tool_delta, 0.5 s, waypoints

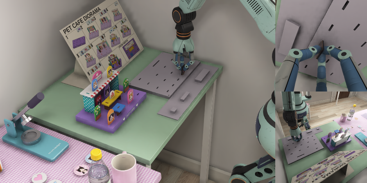R 163 945 1542, 0 100 0, -86 0 51, 0, tips 0 -9 146, 5 5 145, -6 5 144. Base. Camera 981, -2 57 82, 100 4 0

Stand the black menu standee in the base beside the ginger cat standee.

R527507460500500500520t500522486i476483479m523485481 B500500500
